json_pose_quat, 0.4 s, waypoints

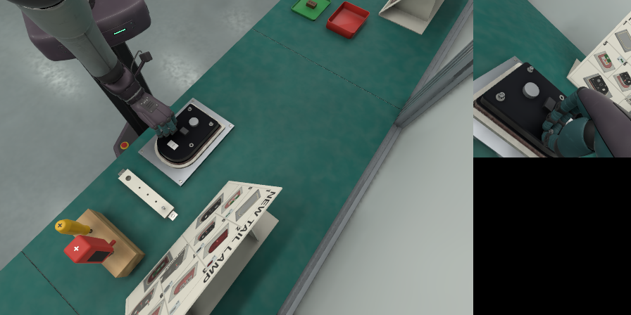R 325 93 68, 4 2 -100, 87 50 5, 2, tips 15 38 124, 21 54 125, 4 56 126, -12 50 122, -27 51 109. Base. Camera 773 98 753, -34 18 -92, 47 88 0
{"arm": {"position": [0.325, 0.093, 0.068], "rotation": [0.014, 0.500, 0.866, 0.021], "gripper": 0.002, "thumb": [0.015, 0.038, 0.124], "index": [0.021, 0.054, 0.125], "middle": [0.004, 0.056, 0.126], "ring": [-0.012, 0.050, 0.122], "little": [-0.027, 0.051, 0.109]}, "base": [0.000, 0.000, 0.000]}

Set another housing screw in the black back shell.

{"arm": {"position": [0.325, 0.093, 0.067], "gripper": 0.012, "thumb": [0.015, 0.032, 0.124], "index": [0.021, 0.060, 0.125], "middle": [0.004, 0.062, 0.126], "ring": [-0.012, 0.056, 0.122], "little": [-0.027, 0.057, 0.109]}}
